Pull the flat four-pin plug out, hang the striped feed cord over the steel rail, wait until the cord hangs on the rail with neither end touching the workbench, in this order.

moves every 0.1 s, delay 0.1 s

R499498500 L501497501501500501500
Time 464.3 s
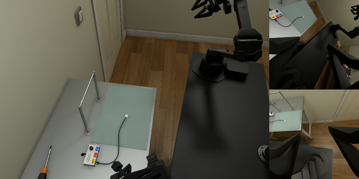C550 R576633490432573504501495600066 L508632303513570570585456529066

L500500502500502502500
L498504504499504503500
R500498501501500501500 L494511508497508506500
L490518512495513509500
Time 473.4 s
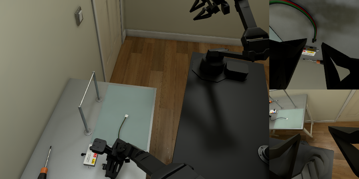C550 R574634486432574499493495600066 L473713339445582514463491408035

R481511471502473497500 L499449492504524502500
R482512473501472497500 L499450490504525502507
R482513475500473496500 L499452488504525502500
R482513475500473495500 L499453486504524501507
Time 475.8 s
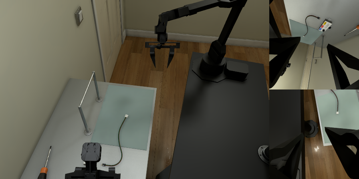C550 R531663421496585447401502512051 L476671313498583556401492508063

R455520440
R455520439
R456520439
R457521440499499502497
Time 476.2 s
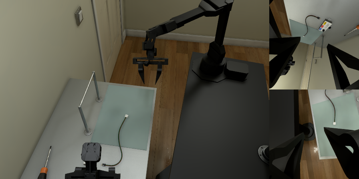C550 R518671404496585447401502512047 L476671313498583556401492508063

R458522441
R458524442
R458528443
R459532445
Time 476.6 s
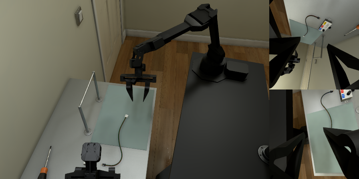C550 R505679386495585447401502511044 L476671313498582556401492508063

R462536450
R467539456499500501500
R473537465
R480533474
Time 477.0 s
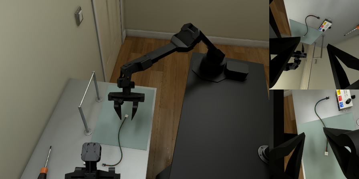C550 R493692370495585447401502512044 L476671313498582557401492508063

R486523483
R491512489
R494502492
hold
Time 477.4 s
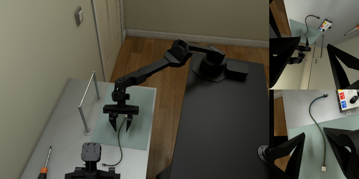C550 R488703365496585447401502512044 L476671313498582557401492508063

hold
R498491497
hold
hold
R497495495499500502496
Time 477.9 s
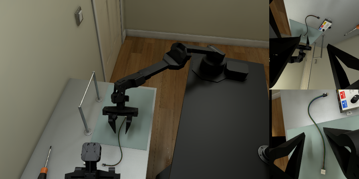C550 R487705364496585447401502512044 L476671313498582557401492508063

R496501493498500503488
R495511488497500505500
R493518485496500507500
R493523485497500506500
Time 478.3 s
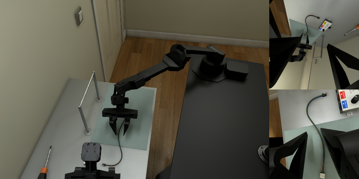C550 R486708362493584446401499512032 L476671313498582557401492508063

R494524488498500505500
R495517491
R494505493
R495497494
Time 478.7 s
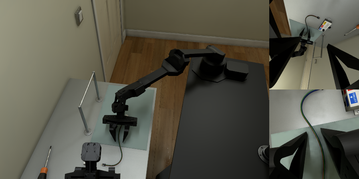C550 R485717360491584446401497512032 L476671313498582557401492508063

hold
R496491496
R497491496498500502497
hold
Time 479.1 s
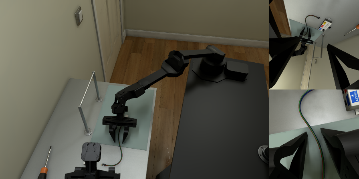C550 R485718359490583446401496512031 L476671313498582557401492508063

hold
hold
hold
R497491496498500502471
hold
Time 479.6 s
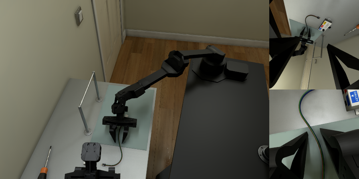C550 R485718359490583446401496512014 L475671313498582557401492508063

hold
hold
hold
hold
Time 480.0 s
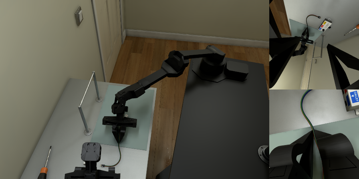C550 R485718359490583446401496512004 L475671313498582557401492508063

hold
R497487498
R498481499
R500468500
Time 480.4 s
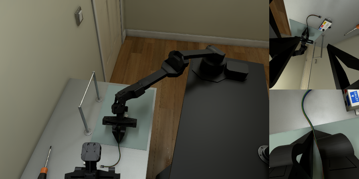C550 R485718359490583446401496512004 L475671313498582557401492508063

R501453503
R502432506498501503500
R501410508495504505500
R499393511492509508500
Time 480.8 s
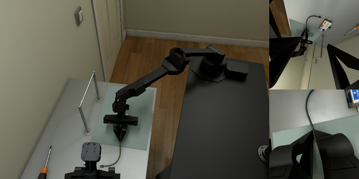C550 R487715361493585447401499512004 L475671313497582557401492508063

R499388514490514510500
R498389517488517511500
R497391519487519512500
R496394524487520512500
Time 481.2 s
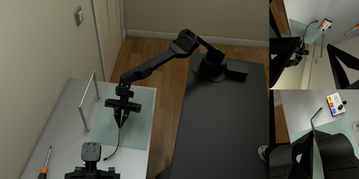C550 R487692366481580444404496526004 L475671313497582557401492508063

R494397528487521512500
R493398532487521512500
R491398536487521512500
R489399539487521512500
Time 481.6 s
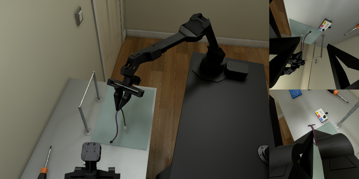C550 R485670373463573442412493548004 L475671313497582557401492508063

R486401541487520512500
R484405543487520512500
R481409546488520512500
R475412546488521512500
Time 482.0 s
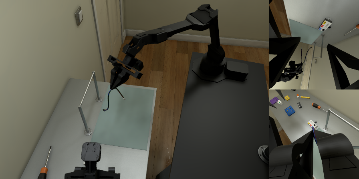C550 R480650385446564446426493567004 L475671313497582557401491508063

R468414546488520512500
R463422543489518512500
R460436540490516511500
R459459533493512508500
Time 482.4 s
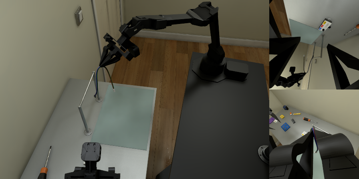C550 R469631398430553453442496581004 L475671313497582557401491508063

R459479525495509505500
R465488519497506504500
R471491515
R480491511
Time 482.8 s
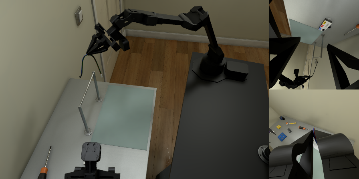C550 R457626405423548457450498587004 L475671313497582557401491508063

R487491507
R493490505
hold
R499489502
